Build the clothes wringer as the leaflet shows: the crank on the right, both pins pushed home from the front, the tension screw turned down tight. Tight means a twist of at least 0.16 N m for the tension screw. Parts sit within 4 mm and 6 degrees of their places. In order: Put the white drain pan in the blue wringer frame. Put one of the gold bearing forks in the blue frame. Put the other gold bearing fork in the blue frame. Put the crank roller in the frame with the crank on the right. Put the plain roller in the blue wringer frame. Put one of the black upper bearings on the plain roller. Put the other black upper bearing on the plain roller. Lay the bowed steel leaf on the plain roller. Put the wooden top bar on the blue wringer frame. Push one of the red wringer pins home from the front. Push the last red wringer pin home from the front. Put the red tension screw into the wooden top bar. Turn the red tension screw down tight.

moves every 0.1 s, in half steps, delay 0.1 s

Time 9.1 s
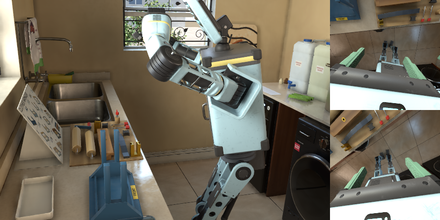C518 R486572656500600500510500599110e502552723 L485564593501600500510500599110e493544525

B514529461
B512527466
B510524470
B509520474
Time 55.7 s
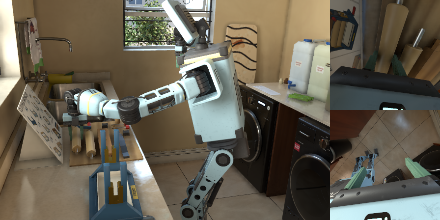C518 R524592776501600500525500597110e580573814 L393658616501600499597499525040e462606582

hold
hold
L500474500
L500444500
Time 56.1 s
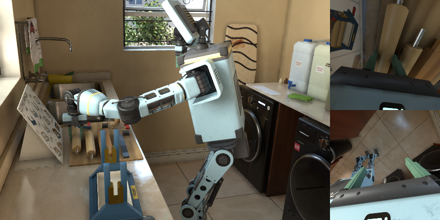C518 R524592776501600500525500597110e580573814 L393657616501600499597499525040e462606582

L498412501e490458492
L502394499
L506388487
L513392471499500503500
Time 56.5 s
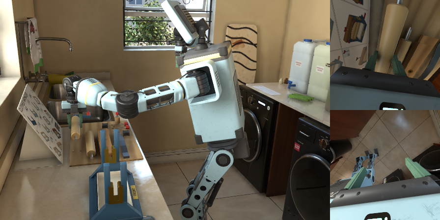C518 R524592776501600500525500597110e579573814 L393636615501600499597500525040e460596580

L524414446497500507500e517456443
L534434424495500508500e534456420
L541454408497500507500e547464411
L544466402497502507500e556478414
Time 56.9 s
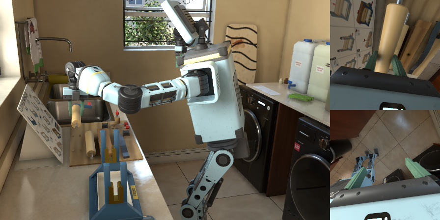C518 R524592776501600500525500597110e579573814 L400621600495600496597506524040e467588564

L544472402495502508500e561488419
L544474402493500509500e563488426
L544470402493500509500
L544472402495500508500
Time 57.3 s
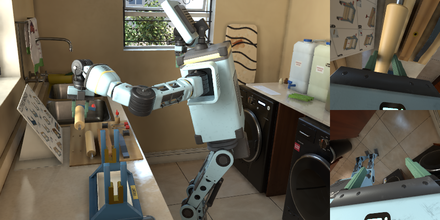C518 R523592776501600500525500597110e579573814 L409616578489599492597513523040e481585548

L544470402497500507500
L546472401497500507500
L547472402
L545472404498500501500
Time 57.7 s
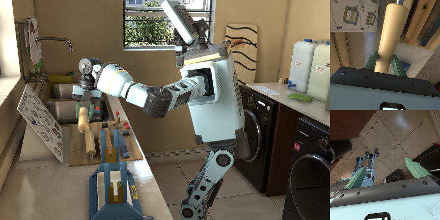C518 R524592776501600500525500597110e579573814 L418610557484598490596518522040e496582537

L546472405
L547472402
L547472402501500497500
L548470404503500493500
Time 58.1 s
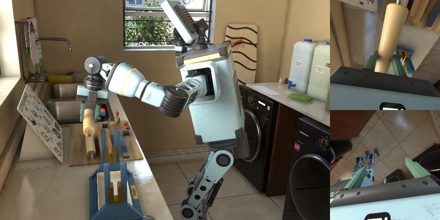C518 R524592776501600500525500597110e579573814 L428605535485598491596516521040e509579531

L547470407503500493500
L548472404504500491500
L548472404506500490500
L546474410506500490500
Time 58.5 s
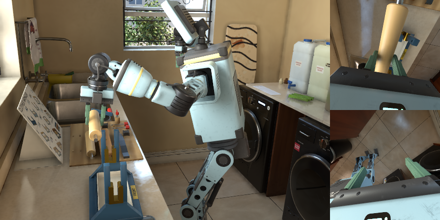C518 R524592776501600500525500597110e579573814 L439599514492600495597509521040e513577530

L533482441502500492500
L516488472
L505492488e498494501
L506492490499500498500e497496502
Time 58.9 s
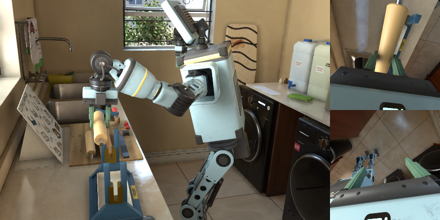C518 R524592775501600500525500597110e580573814 L443597505495600496598506521040e512577530

L509492488501500497500
Re497504499 L507494489e500500500
L506490487
L507496489501500497500
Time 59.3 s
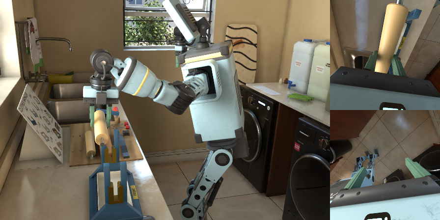C518 R524593775501600500525500597110e580573814 L445596502496600496598504521040e512576530

Re498502501 L507490489e503498501
L506490487501500497500
Re498504501 L506498487e499502498
L509490488502500499500
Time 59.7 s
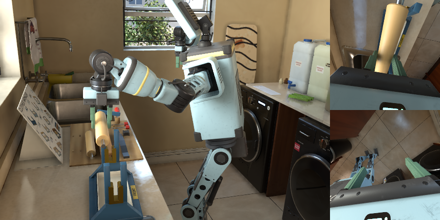C518 R524591775500600500525500597110e581571814 L446594499497600497598504521040e512573531

Re495508503 L507500489e501510497
L514498476503500498500e505512497
L522530459502500492500e493526500
Re490514503 L523536456503500493500e491530501
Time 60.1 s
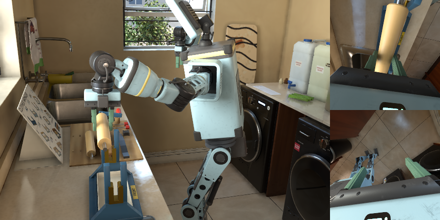C518 R524592776501600500525500597110e579573814 L449597494500600498598500521040e511574531

Re494506501 L512542477e494526501
Re506494499 L502530496e505514497
L500510504e508502498
L502500503e503496498
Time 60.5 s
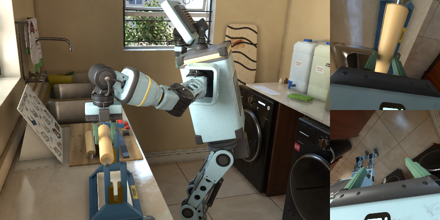C518 R524592775501600500525500597110e579574814 L451605491502600499598499521040e511577531

Le498498501
Le497496499
Le498494501
Le500492500
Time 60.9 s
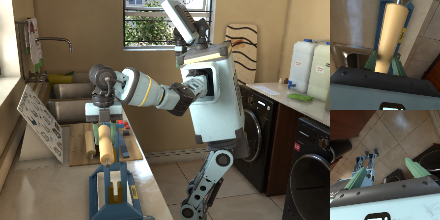C518 R524592775501600500525500597110e579573814 L451605491502600499598498521040e511577531

Le500494500
Le506480499
Le506482499
Le522438498
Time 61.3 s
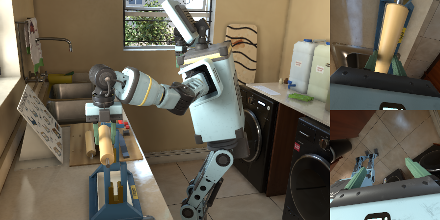C518 R524592775501600500525500597110e579573814 L451606491502600500598498521040e512576530

hold
hold
hold
hold
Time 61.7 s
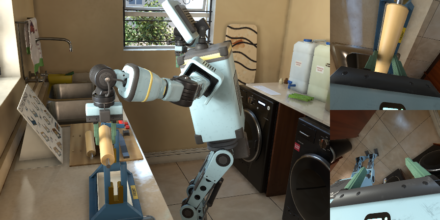C518 R524592776501600500525500597110e579573814 L451606490502600500598498521040e514569530

hold
hold
hold
L505496501
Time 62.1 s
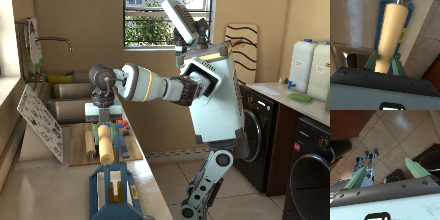C518 R524592775501600500525500597110e579573814 L451606490502600500598498521040e514569530

hold
hold
hold
L504496519
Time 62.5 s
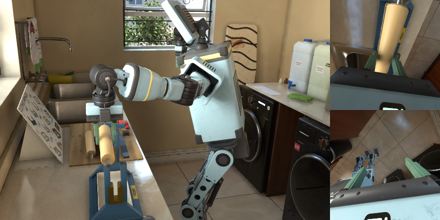C518 R524592775501600500525500597110e579573814 L452606490502600500598498521040e515569530

L508496537497500499500
L513494546
L513496546499500498500
L512498540499500498500
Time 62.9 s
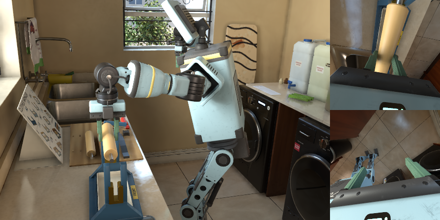C518 R524592776501600500525500597110e579573814 L454606499502600498598498521040e523564529

L507502531
L506520518
L501544506500500500500
L501556502
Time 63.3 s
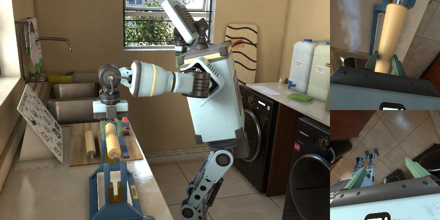C518 R524592776501600500525500597110e579573814 L455611503502600497598498521040e527563529

L501556502
L501550502
L501542502
L501530502
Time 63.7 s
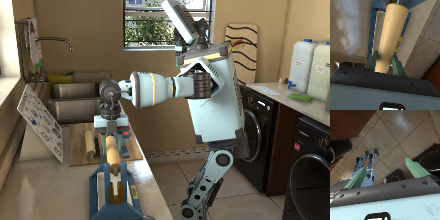C518 R524592775501600500525500597110e579573814 L455623503502600497598498521040e527564529

L501520502
L499510505
L499504510
L500508507503500501500
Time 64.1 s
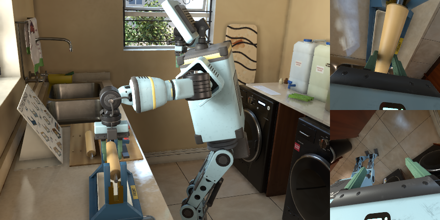C518 R524592775501600500525500597110e579573814 L454627504502600497598498521040e527564529

L501516502507500500500
L502530499505500501500
L502540499
L502542499500500500500
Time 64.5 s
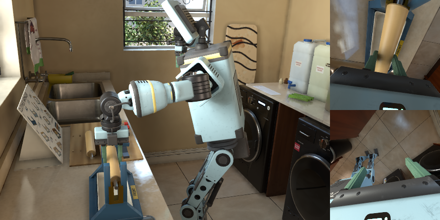C518 R524592775501600500525500597110e579573814 L455634504501600500598499521040e527566528

L501538502
L500530500
L502520499
L503510501
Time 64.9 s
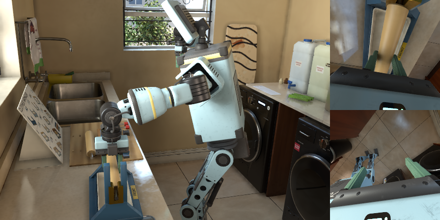C518 R524592775501600500525500597110e579573814 L455641504502600500598498521040e525567528

L501500502
hold
hold
L501500502500500500518
hold
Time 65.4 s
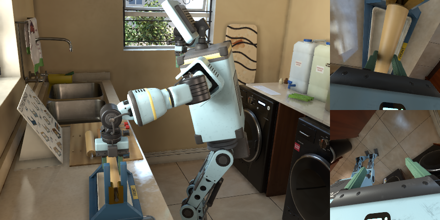C518 R524592776501600500525500597110e579573814 L455642504502600500598498521043e526567528

hold
hold
L500496500
L500470500
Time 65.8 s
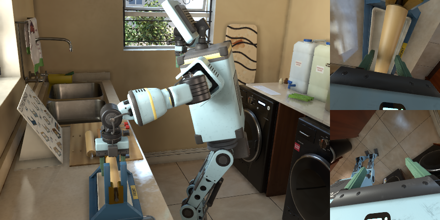C518 R524592776501600500525500597110e579573814 L455641504502600500598498521058e526567528

L500440500
L500412500
L500396500
L500390500
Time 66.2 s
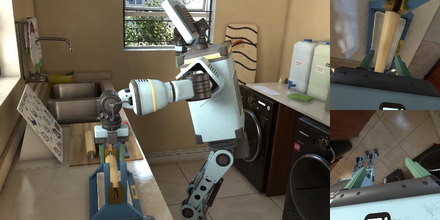C518 R524592776501600500525500597110e579573814 L455624504501600500598499521058e528564529

L499392503
L493394516
L484404533e478490506
L473432560e477470512
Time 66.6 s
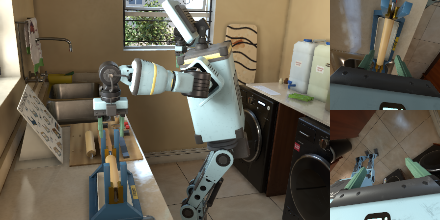C518 R524592776501600500525500597110e579573814 L453601508501600500598499521058e525562530

L461466583500500500497e479458515
L455504596e476478510
L456528598500498500500
L458546594
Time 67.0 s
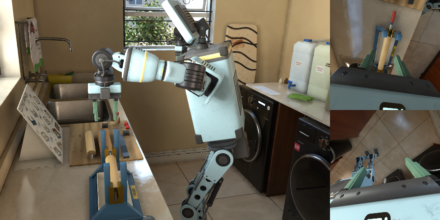C518 R524592776501600500525500597110e579573814 L444599527502600499597498522055e520557532

L459550592
L461544583
L464538577e464508510
L466538576e464468521
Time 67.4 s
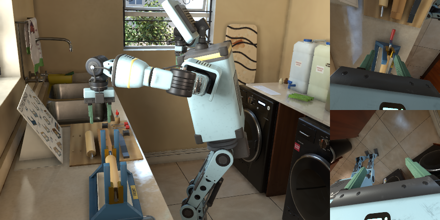C518 R524592776501600500525500597110e579573814 L436609545502600500597498523055e511562533

L462544585e458448532
L458546594501500502497
L458550597
L458550594
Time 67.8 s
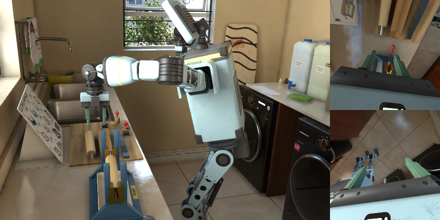C518 R524592776501600500525500597110e579573814 L428619564502600499597498524052e500552541

L460548593
L460548593
L460548593500498500500
L463556587
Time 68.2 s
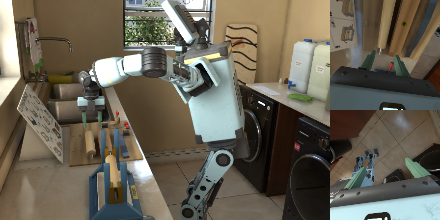C518 R524592776501600500525500597110e579573814 L420630583502600499597498524052e484548554

L472572566
L482576541503500501500
L491566517
L497544502
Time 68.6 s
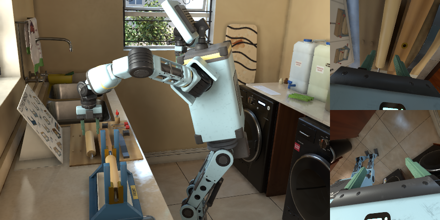C518 R524592776501600500525500597110e579574814 L415645593503600499597498525052e474552563

L499520498
hold
hold
hold
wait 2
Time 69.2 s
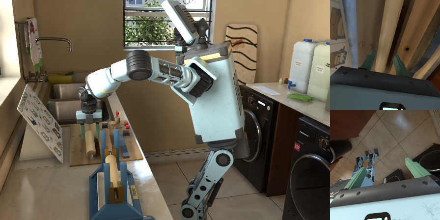C518 R524592776501600500525500597110e579574814 L415647593502600500597498525052e473553563

L497500499
hold
hold
hold
L491506524501498502500
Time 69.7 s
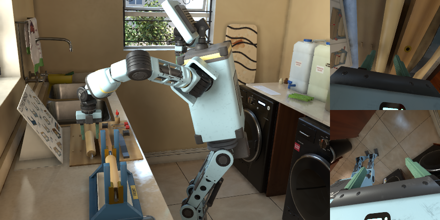C518 R524592776501600500525500597110e579574814 L415647593502600500597498525052e473553563

L484516544499496503500
L487528538
L492534518
L498538504
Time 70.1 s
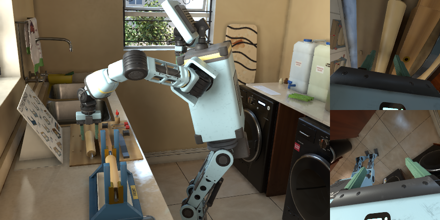C518 R524592776501600500525500597110e579574814 L412653600501600499596499526052e468555569

L500534500
L500522500
Le497498507
hold
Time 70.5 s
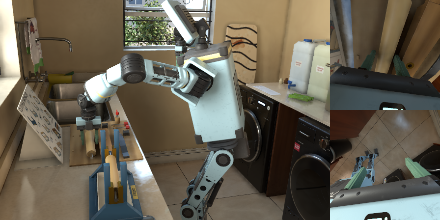C518 R524592776501600500525500597110e579574814 L412658600501600499596500526052e467557571

L502500499500500500460
L502500499500500500460
L500500500500500500460
L498500501500500500460
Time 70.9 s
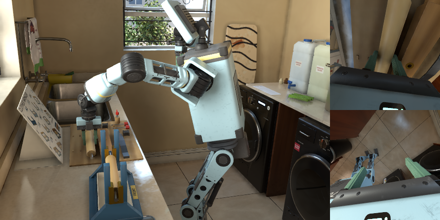C518 R524592776501600500525500597110e579574814 L412657600501600499596499526040e467557571

hold
hold
L498474501
L498444501
L498412501
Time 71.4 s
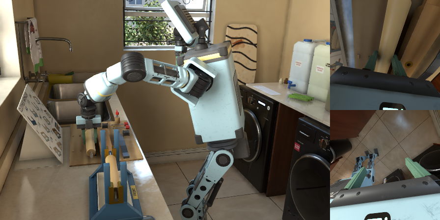C518 R523592776501600500525500597110e579574814 L412652600501600499596500526040e468555570

L502394499
L502384499
L502386499
L504388491
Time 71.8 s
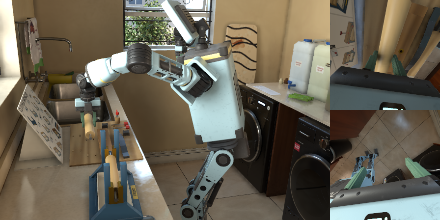C518 R524592776501600500525500597110e579574814 L412629600501600499596500526040e475545566

L509390476e538462482
L518404452e544472469
L524420430e551484456
L530444413e553500445
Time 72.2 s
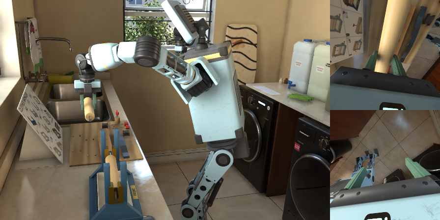C518 R524592776501600500525500597110e579574814 L416609591501600500596499526040e484540560

L533462403500502500500e557514439
L537480397e557524439
L537490394
L537492394
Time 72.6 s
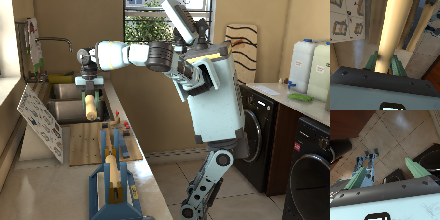C518 R524592776501600500525500597110e579574814 L423603569501600500597499525040e497545546

L537492394
L537492394499502498500
L537492394
L537492394
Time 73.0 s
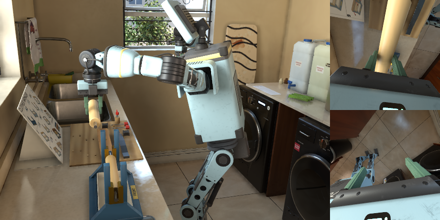C518 R524592776501600500525500597110e579574814 L432602547501600501597498524040e507556536

L537494394e536540474
L537494394497502499500e538504486
L536492395e536484495
L537490394e526486496
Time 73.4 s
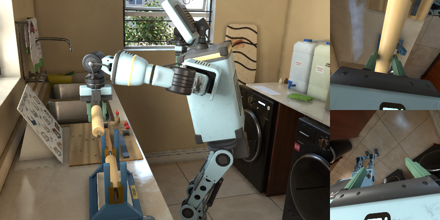C518 R524592775501600500525500597110e579574814 L439602525502600500597498522040e514559532

L537488394e520492498
L538490391e511496498
L538492391497500499500
L539492393
